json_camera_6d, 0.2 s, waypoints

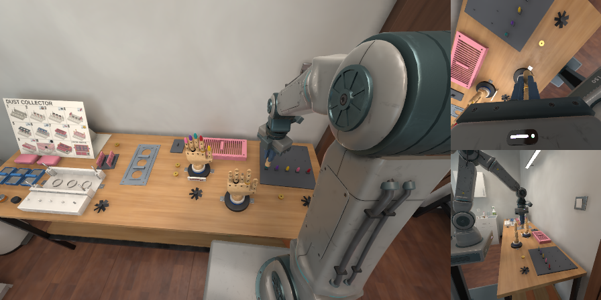R 160 25 674, 1 65 76, 56 63 -54, 9. Base. Camera 785, 0 -66 -75
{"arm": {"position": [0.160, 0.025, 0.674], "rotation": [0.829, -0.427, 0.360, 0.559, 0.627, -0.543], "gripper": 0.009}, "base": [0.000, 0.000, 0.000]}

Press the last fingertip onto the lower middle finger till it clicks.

{"arm": {"position": [0.122, 0.016, 0.641], "rotation": [0.937, -0.263, 0.230, 0.349, 0.705, -0.617], "gripper": 0.000}, "base": [0.000, 0.000, 0.000]}
